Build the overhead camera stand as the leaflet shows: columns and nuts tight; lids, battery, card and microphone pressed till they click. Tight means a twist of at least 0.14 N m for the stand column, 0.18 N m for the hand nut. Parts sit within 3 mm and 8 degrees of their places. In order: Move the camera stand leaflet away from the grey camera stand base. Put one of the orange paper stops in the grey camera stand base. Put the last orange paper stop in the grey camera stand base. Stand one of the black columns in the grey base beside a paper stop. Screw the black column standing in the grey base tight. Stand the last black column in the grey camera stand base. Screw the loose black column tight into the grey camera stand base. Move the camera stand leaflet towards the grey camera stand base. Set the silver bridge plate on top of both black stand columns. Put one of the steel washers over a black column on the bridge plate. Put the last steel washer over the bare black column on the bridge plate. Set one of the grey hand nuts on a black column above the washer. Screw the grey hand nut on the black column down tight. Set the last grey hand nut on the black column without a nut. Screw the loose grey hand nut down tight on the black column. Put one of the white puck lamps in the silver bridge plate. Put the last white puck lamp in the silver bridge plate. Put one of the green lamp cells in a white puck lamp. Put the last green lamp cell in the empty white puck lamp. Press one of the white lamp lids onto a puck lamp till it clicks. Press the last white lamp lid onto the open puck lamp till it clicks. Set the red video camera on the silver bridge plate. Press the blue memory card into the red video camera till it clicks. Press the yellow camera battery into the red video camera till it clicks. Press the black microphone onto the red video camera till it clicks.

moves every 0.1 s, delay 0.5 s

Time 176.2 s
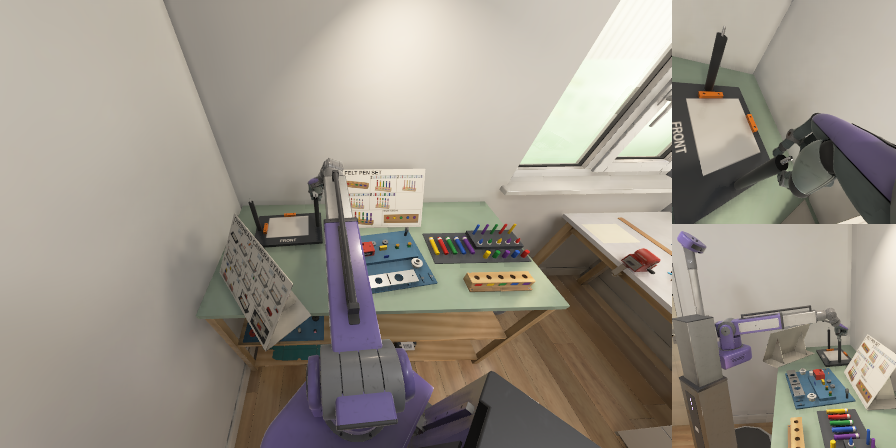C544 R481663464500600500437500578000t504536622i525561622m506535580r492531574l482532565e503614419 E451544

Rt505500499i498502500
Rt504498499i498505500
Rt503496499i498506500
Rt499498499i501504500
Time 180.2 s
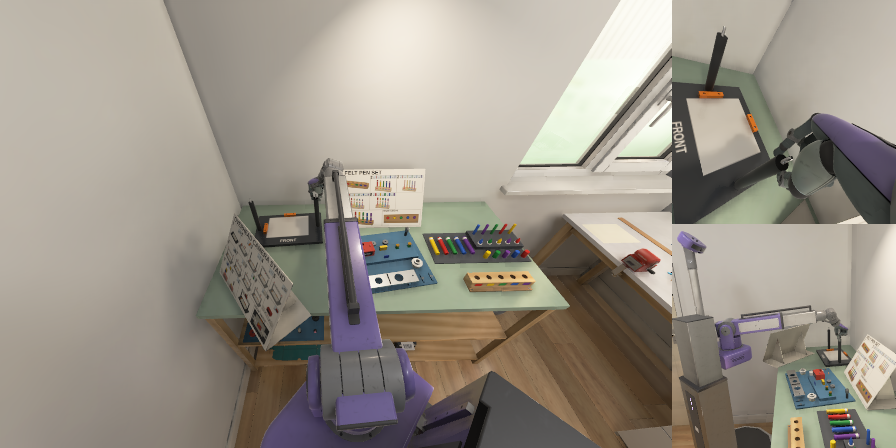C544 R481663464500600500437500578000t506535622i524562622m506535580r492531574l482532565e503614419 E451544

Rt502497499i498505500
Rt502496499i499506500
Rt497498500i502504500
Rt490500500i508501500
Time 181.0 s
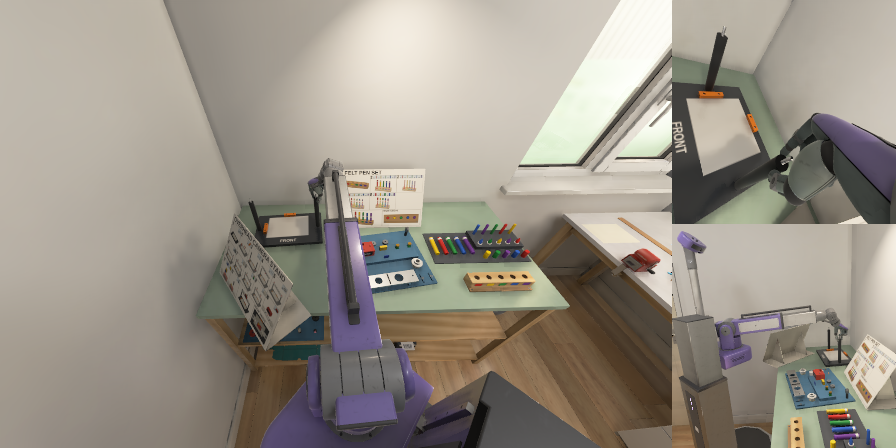C544 R481663464500600500437500578009t517529621i515569622m506535580r492531574l482532565e503614419 E451544

Rt510514498i494486497
Rt511514497i493487496
Rt512510498i495492497
Rt512510497i495492497
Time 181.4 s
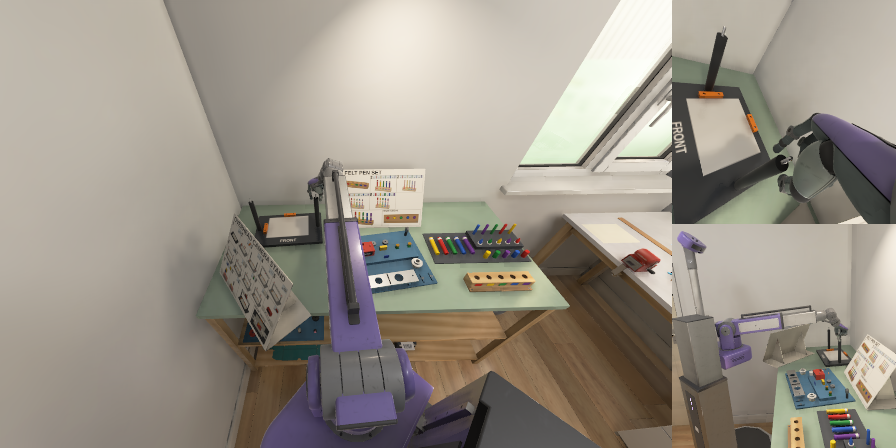C543 R476659464500600500437500578002t500533621i530565622m506535580r492531574l482532565e498610420 E451544

Rt513510496i495492496
Rt513511495i494491496
Rt513512495i494490496
Rt513513494i495489496
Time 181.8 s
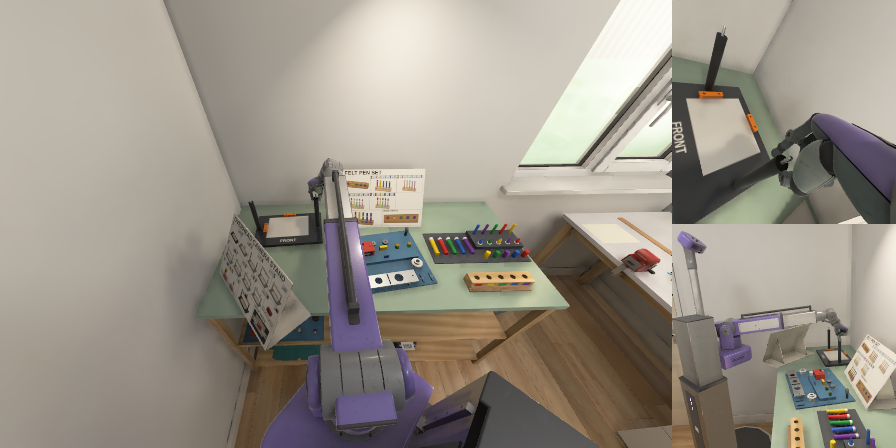C544 R481663464500600500437500578000t502537622i527558622m506536580r492531574l482532565e503614419 E451544

Rt512514494i496488496
Rt511515494i497487497
hold
Rt503498499i498504500
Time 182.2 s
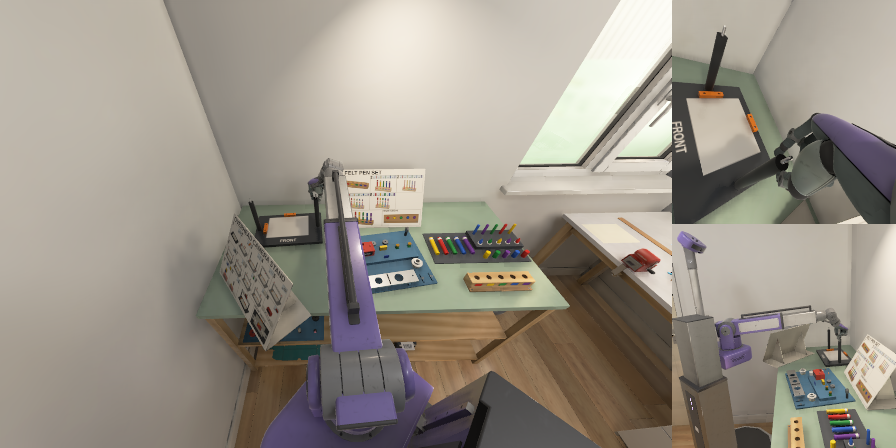C544 R481663464500600500437500578000t507535622i523562622m506535580r492531574l482532565e503614419 E451544

Rt502496499i499506500
Rt500496500i500506500
Rt494499500i506503500
Rt487503500i512498500
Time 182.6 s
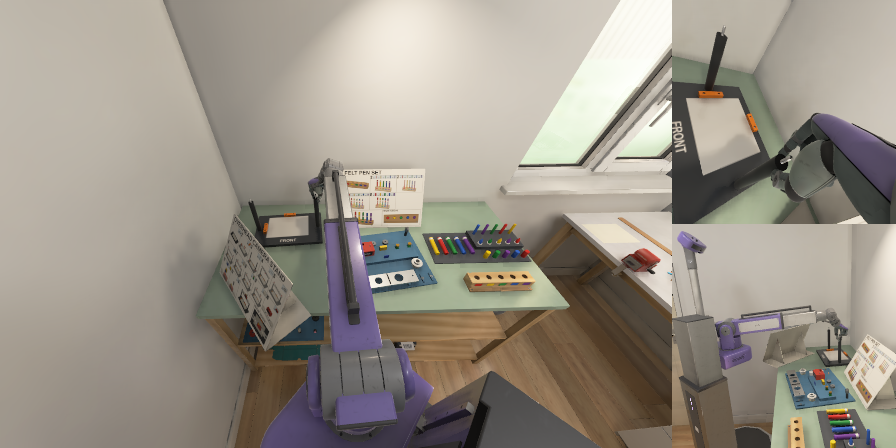C544 R481663464500600500437500578003t514532622i516565622m506535580r492531574l482532565e503614419 E451544

Rt485507500i514494500
Rt490508500i509492500
Rt499510499i501491499
Rt507512498i495487497
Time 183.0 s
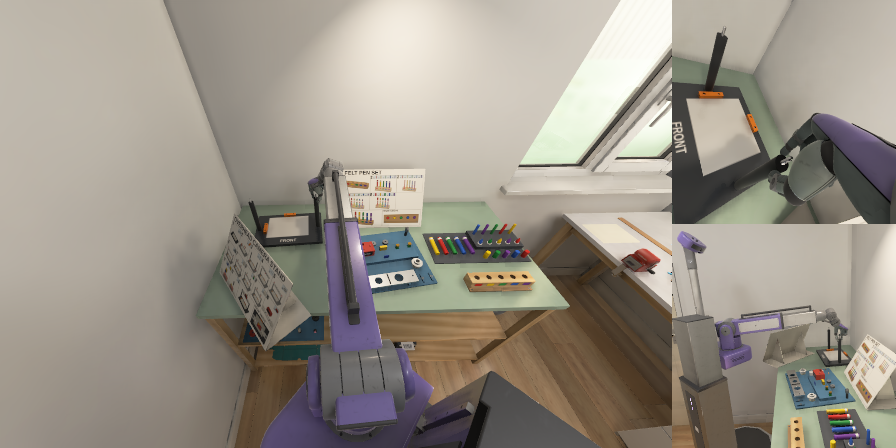C544 R481663464500600500437500578010t516528621i516570622m506535580r492531574l482532565e503614419 E451544

Rt511514497i493486496
Rt512510498i495491497
hold
Rt512510497i495492497
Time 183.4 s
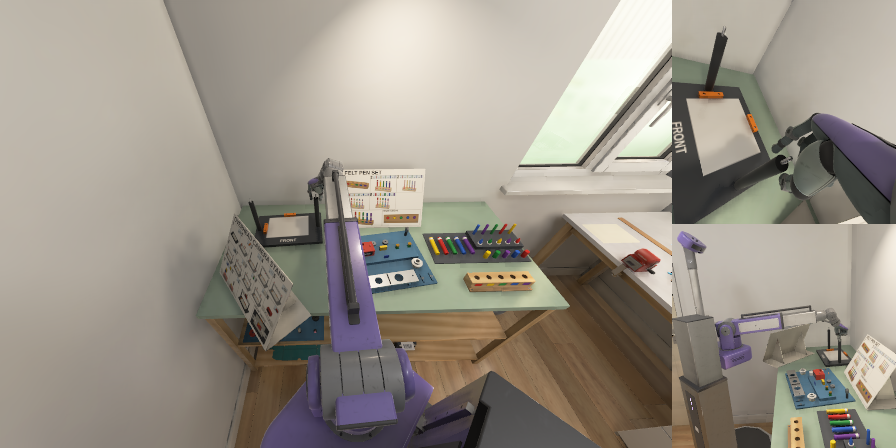C543 R476659464500600500437500578000t500535622i530563622m506535580r492531574l482532565e498610420 E451544

R500500499t513511496i495491497
Rt513511495i494490496
Rt513512494i494489496
Rt513513494i495488496
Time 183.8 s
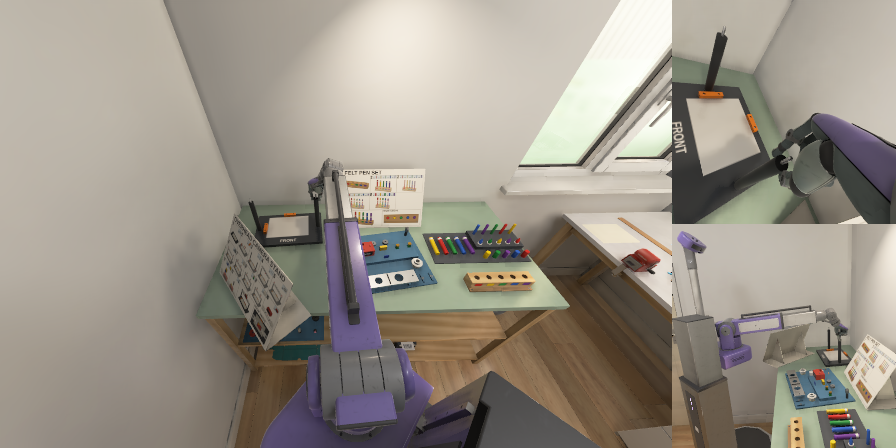C543 R476659464500600500437500578000t503537622i527559622m506536580r492531574l482532565e498610420 E451544

Rt512515494i497487496
hold
Rt505500499i498503500
Rt503497499i498506500
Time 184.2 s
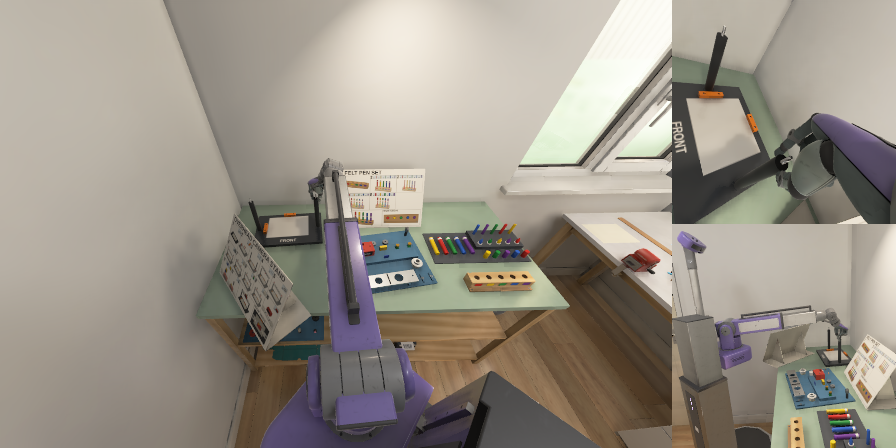C544 R481663464500600500437500578000t507534622i522563622m506535580r492531574l482532565e503614419 E451544

Rt502496499i499506500
Rt496498500i503504500
Rt489501500i509500500
Rt485505500i514495500
